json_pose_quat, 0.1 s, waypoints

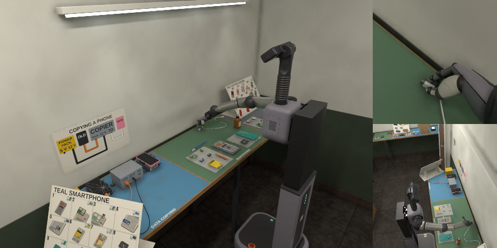R 703 -73 15, -1 31 -95, 100 6 1, 7, tips 12 28 105, 20 45 106, 6 49 105, -8 34 55. Base. Camera -450 1239 917, 63 -64 -44, -73 -68 -5
{"arm": {"position": [0.703, -0.073, 0.015], "rotation": [0.113, -0.676, -0.719, -0.110], "gripper": 0.007, "thumb": [0.012, 0.028, 0.105], "index": [0.020, 0.045, 0.106], "middle": [0.006, 0.049, 0.105], "ring": [-0.008, 0.034, 0.055]}, "base": [0.000, 0.000, 0.000]}

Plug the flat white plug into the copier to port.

{"arm": {"position": [0.702, -0.073, 0.012], "rotation": [0.115, -0.676, -0.720, -0.108], "gripper": 0.004, "thumb": [0.012, 0.027, 0.105], "index": [0.020, 0.044, 0.105], "middle": [0.006, 0.044, 0.105], "ring": [-0.008, 0.034, 0.054]}}
